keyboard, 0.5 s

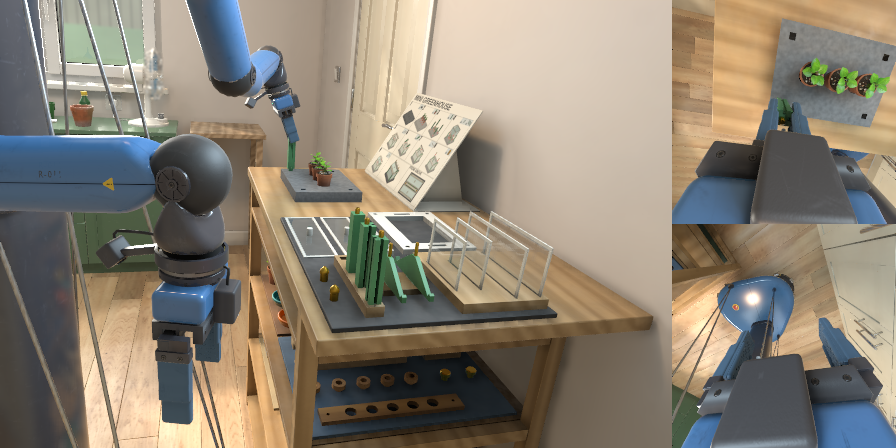R -125 348 466, 0 100 0, -5 0 -100, 94. L -105 264 1497, 34 94 9, 25 0 -97, 19. Base. Camera 393, 3 33 94, 100 -8 0

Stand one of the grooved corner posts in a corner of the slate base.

L> f8 x19
